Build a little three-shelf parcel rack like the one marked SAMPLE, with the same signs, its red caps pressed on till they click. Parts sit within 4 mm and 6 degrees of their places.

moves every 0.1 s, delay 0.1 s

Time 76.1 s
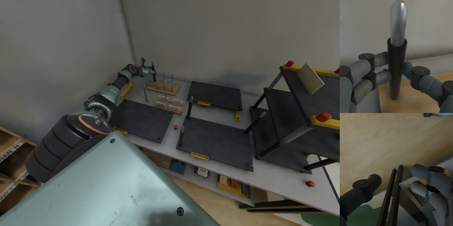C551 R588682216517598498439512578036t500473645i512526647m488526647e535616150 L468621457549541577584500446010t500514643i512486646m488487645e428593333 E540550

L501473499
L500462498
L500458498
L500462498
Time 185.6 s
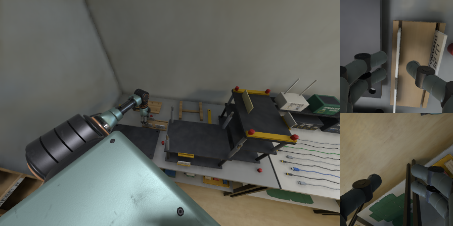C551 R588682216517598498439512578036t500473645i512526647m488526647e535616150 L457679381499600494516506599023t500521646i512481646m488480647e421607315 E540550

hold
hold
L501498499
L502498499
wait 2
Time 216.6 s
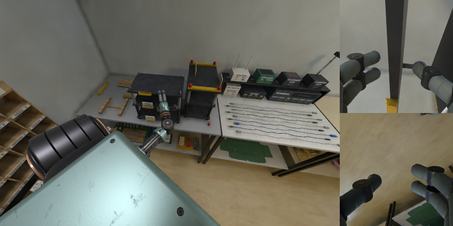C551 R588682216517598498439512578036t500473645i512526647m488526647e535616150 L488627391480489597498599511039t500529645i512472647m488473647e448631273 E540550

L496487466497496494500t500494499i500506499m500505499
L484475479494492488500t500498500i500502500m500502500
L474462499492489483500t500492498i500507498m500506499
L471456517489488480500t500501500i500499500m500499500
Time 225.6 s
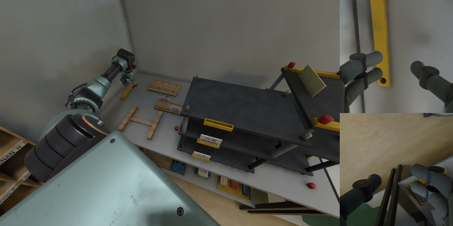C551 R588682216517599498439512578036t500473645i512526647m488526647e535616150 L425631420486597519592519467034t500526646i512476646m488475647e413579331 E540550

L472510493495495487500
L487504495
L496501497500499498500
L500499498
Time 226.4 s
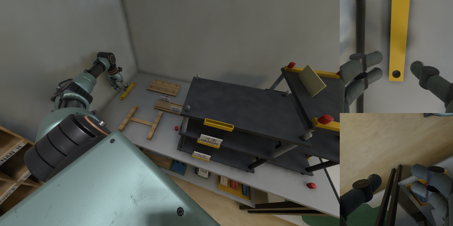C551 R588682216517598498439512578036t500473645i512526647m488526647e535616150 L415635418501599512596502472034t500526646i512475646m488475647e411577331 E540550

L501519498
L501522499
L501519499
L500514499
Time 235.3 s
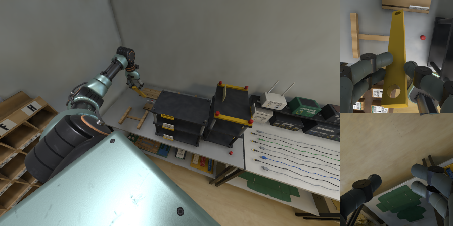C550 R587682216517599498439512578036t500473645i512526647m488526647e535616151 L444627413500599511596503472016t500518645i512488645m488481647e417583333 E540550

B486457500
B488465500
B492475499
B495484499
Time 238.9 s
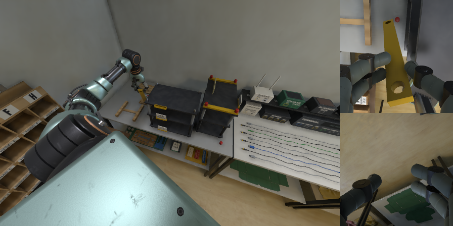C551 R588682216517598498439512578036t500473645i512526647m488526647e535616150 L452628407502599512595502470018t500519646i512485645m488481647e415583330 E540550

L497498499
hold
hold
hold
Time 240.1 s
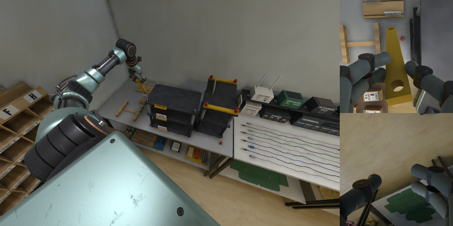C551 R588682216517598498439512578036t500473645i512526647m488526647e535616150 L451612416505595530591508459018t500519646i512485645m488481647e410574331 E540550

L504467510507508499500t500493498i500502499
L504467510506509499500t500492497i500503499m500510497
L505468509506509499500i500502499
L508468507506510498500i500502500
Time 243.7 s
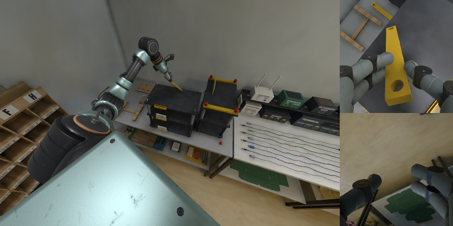C551 R587682216517599498439512578036t500473645i512526647m488526647e535616150 L499606406540587527532514406016t500518646i512489645m488481647e432593335 E540550

L482518487
L484520488
L487521489
L488521489
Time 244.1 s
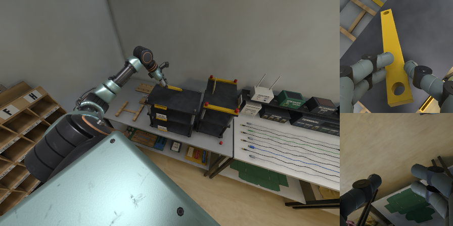C551 R588682216517598498439512578036t500473645i512526647m488526647e535616150 L493615402541587527532514406016t500518646i512489645m488481647e419589330 E540550

L489522490
L490522492
L491522493
L492522494
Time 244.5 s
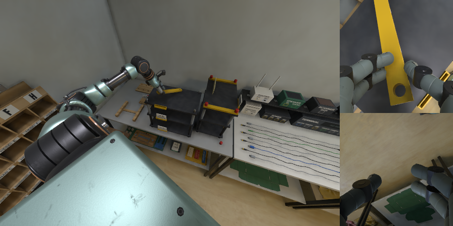C551 R588682216517598498439512578036t500473645i512526647m488526647e535616150 L488625399541587527532514406016t500518646i512489645m488481647e410584326 E540550

L495519495
L496517496
L497515496501500499500
L497514496502500498500
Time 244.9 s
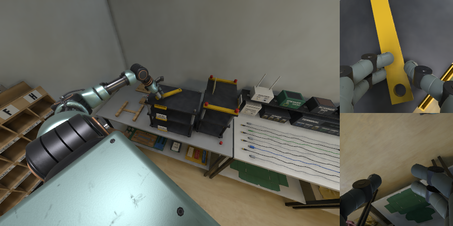C551 R588682216517598498439512578036t500473645i512526647m488526647e535616150 L486633398541587527532514406016t500518646i512489645m488481647e408584324 E540550

L498511497502500498500
L499509498502500498500
L499505498
hold
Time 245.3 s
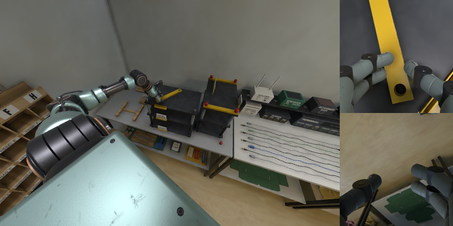C551 R588682216517598498439512578036t500473645i512526647m488526647e535616150 L486637397544585530532516407016t500518646i512489645m488481647e406583323 E540550

hold
hold
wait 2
L501500499
hold
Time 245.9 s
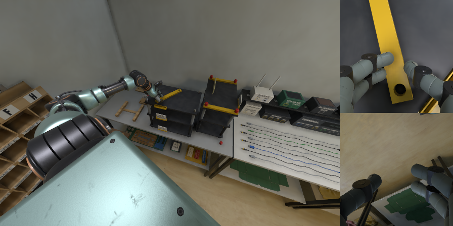C551 R588682216517598498439512578036t500473645i512526647m488526647e535616150 L486637397544585529532516407015t500518646i512489645m488481647e406583323 E540550

hold
hold
Lt500497499m500506498
Lt500501500m500501500
Lt500502500i500498500m500499500
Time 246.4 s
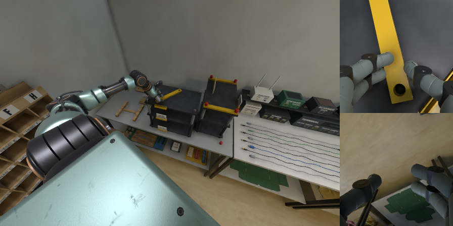C551 R588682216517598498439512578036t500473645i512526647m488526647e535616151 L486637397544585529532516407016t500518645i512489645m488480647e406584323 E540550

Lt500503500i500497500m500498500
Lt500504500i500495500m500497500
Lt500509501i500489501m500493500
Lt500512500i500488501m500492499
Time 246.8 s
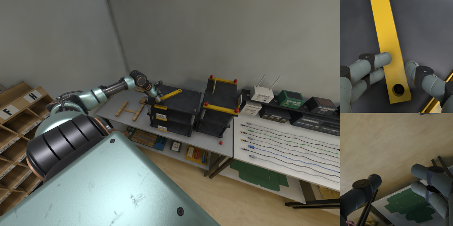C551 R588682216517598498439512578036t500473645i512526647m488526647e535616150 L486637397543585529532516407023t500520645i512484645m488476647e406584323 E540550

Lt500513500i500490501m500496499
Lt500511501m500499500
Lt500509501i500497501m500501500
hold
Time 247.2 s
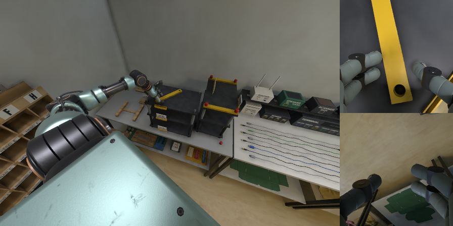C551 R588682216517598498439512578036t500473645i512526647m488526647e535616151 L486637397544585529532516407038t500528644i512474646m488472647e406583323 E540550

Lt500507502
L500495499
L501485499t500505502
L504479501499498502500t500497500i500502500m500502500
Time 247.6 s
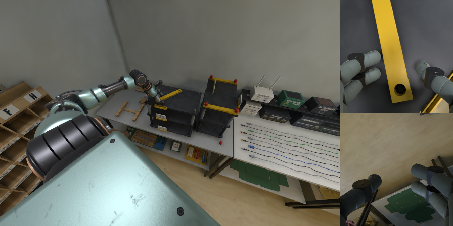C551 R588682216517598498439512578036t500473645i512526647m488526647e535616150 L486635397543585529532515407044t500534646i512473647m488473646e405581323 E540550

L507483505496495505500t500494500
L511488507493493507500t500494499m500502500
L513491508493492507500t500498499i500502500
L515491511492490509500t500495498i500504499m500504499
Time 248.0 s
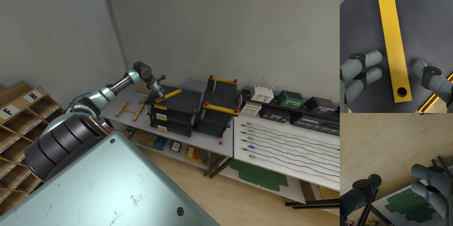C551 R588682216517598498439512578036t500473645i512526647m488526647e535616150 L490629400534590525539511409036t500528645i512475647m488475646e419594327 E540550

L518491514489488512500t500498500i500501500m500501500
L522491514487486514500t500495499i500503499m500503499
L521493512488487513500t500500501i500498501m500499501
L517494509491490511500
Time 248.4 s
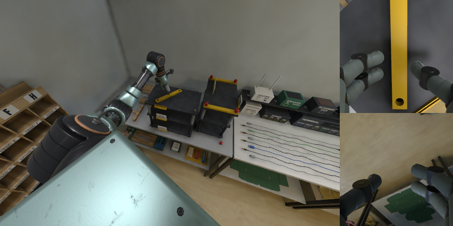C551 R587682216517598498439512578036t500473645i512526647m488526647e535616150 L497627406515598514554504416030t500525645i512477646m488477646e451600335 E540550

L508495505495494507500
L501497500i500499500m500499500
hold
hold
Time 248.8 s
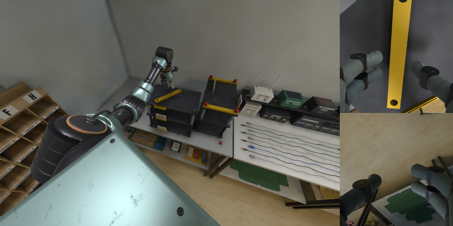C551 R587682216517599498439512578036t500473645i512526647m488526647e535616150 L499626407508599509558503419034t500526645i512475647m488475647e459598337 E540550

L499500499500500500500
hold
L501504499
L501511498500502499500
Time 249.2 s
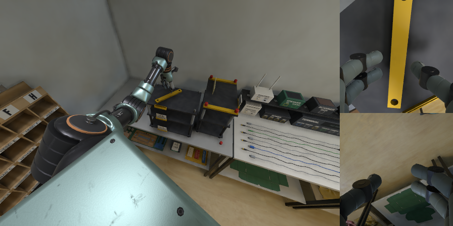C551 R587682216517599498439512578036t500473645i512526647m488526647e535616150 L499626408508599509558503419034t500526645i512475647m488475647e459598337 E540550

L500519497
L500522498
L500521499
L500518499500501500500
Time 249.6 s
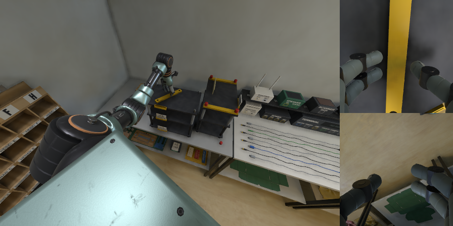C551 R588682216517598498439512578036t500473645i512526647m488526647e535616150 L499635407509599509557502418034t500526645i512475647m488475647e459601335 E540550

L500511499
L500505498500500500500
Lt500495500i500506500m500505500
Lm500505500
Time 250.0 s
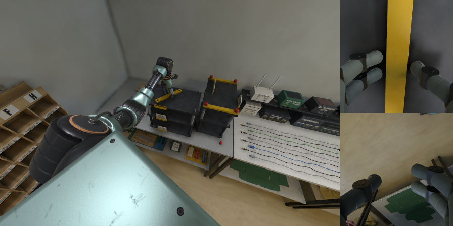C551 R588682216517599498439512578036t500473645i512526647m488526647e535616151 L499638408509599509556503417033t500525645i512476647m488475646e459602335 E540550

Lt500495500i500506500
Lt500495500i500506500m500505500
Lt500495500i500506500
Lt500499500i500501499m500505500
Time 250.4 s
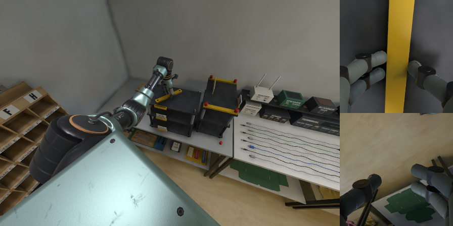C550 R588682216517599498439512578036t500473645i512526647m488526647e535616151 L499638407509599509556502417024t500522646i512482648m488480646e459602335 E540550

Lm500505500
Lt500498499i500504499m500501500
Lt500494498i500507498m500502499
L499502499t500490497i500508498m500504499
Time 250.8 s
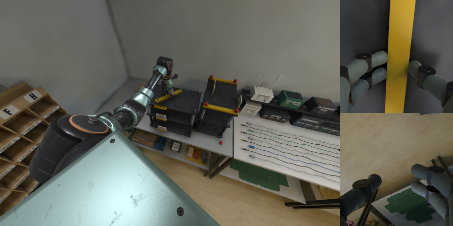C551 R588682216517599498439512578036t500473645i512526647m488526647e535616151 L499638408509599509556502417023t500522646i512482647m488481646e459602335 E540550

Lt500489497i500508498m500505499
hold
Li500509497m500506498
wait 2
L499488499
L497475500500499500500
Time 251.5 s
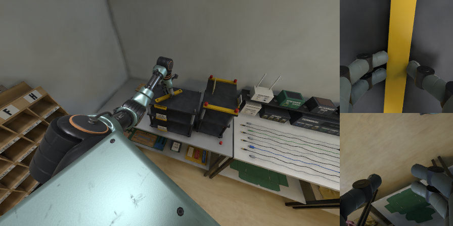C551 R588682216517599498439512578036t500473645i512526647m488526647e535616151 L499638407509599509556502417021t500521645i512483647m488481646e459602335 E540550

L489463505500492499500
L479463509500485499500
L466470512500477500500
L457483512500472501500
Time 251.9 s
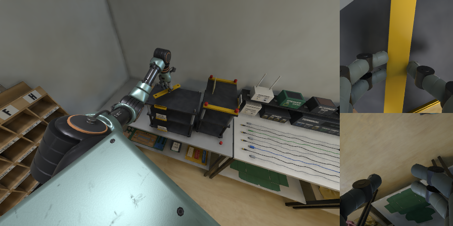C551 R587682216517599498439512578036t500473645i512526647m488526647e535616150 L493624410508599510568502426021t500521646i512483647m488481646e454595339 E540550

L451498512500469501500
L451509512500471500500
L462515508500478500500
L475515504500485500500
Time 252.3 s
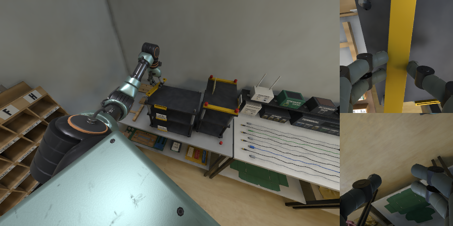C551 R588682216517598498439512578036t500473645i512526647m488526647e535616150 L474625416503599512592502460021t500521646i512483647m488481646e443592339 E540550

L490509500500492500500
L497502499
hold
hold
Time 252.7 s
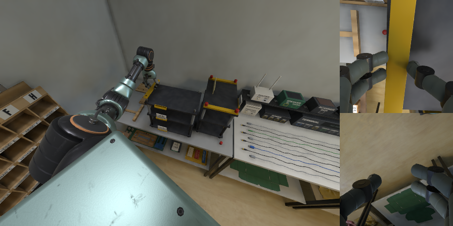C551 R588682216517599498439512578036t500473645i512526647m488526647e535616150 L469628416502599512595502470021t500521646i512483647m488481646e441593338 E540550

hold
hold
hold
L500498498
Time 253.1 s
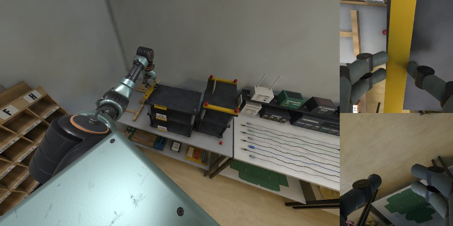C551 R588682216517598498439512578036t500473645i512526647m488526647e535616150 L469629416502599512595502470021t500521646i512483647m488481646e441593338 E540550

hold
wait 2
L499501499501498500500
L499504500502497500500
L499507499
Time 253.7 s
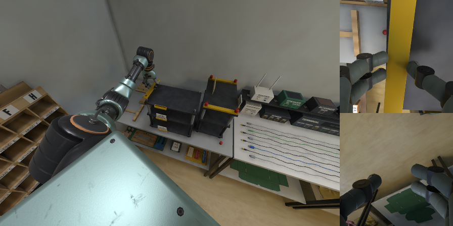C551 R588682216517598498439512578036t500473645i512526647m488526647e535616150 L469629417502599513596502472021t500521646i512483647m488481646e440593338 E540550

L500508499
L500510498
L500512498
L500512498
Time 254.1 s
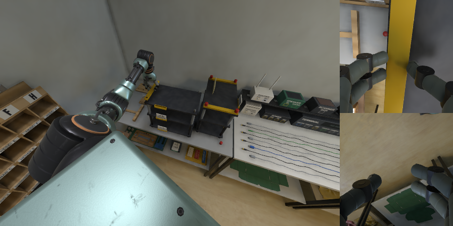C551 R588682216517598498439512578036t500473645i512526647m488526647e535616150 L469634417501599513596502472021t500521646i512483647m488481646e440595337 E540550

L500512499
L500506499
hold
hold
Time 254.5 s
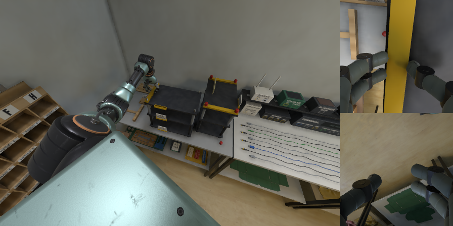C551 R588682216517598498439512578036t500473645i512526647m488526647e535616150 L469638417502599513596502472021t500521646i512483647m488481646e441596336 E540550

Lt500493498i500506499m500504499
Lt500498500i500502500m500501500
Lt500501500i500499500m500499500
L500500498t500502500i500498500m500498500
Lt500503500i500497500m500497500
Lt500505500i500496500m500496500
Lt500507500i500493499m500495500
Lt500507500i500495499
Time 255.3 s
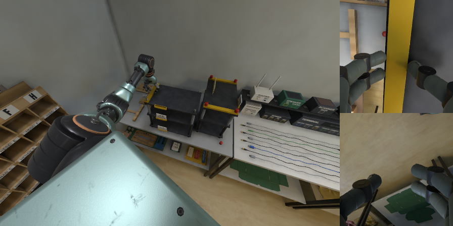C551 R588682216517598498439512578036t500473645i512526647m488526647e535616150 L469638417502599513596502472028t500523645i512478647m488477646e441596336 E540550

Lt500507500
L500499499
hold
hold
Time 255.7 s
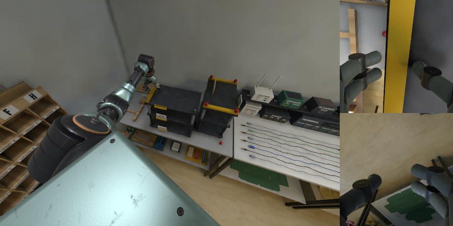C551 R588682216517598498439512578036t500473645i512526647m488526647e535616150 L469638417502599513596502472038t500530645i512474647m488474646e441596336 E540550

L500497498t500501501
L500487498
L498476499500499500500t500498500i500501500m500501500
L487472498500497501500i500502500m500502500
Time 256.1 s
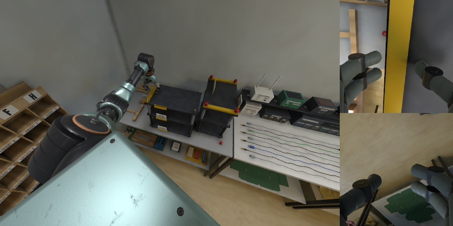C551 R588682216517598498439512578036t500473645i512526647m488526647e535616150 L469633417502599513596502473039t500530646i512474647m488474646e440594337 E540550

L473477495500494502500t500494498i500505499m500505499
L456490492499490503500t500499500i500501500m500501500
L444502492499487503500t500496499i500502499m500502499
L439510492498486503500t500499501i500498501m500498501
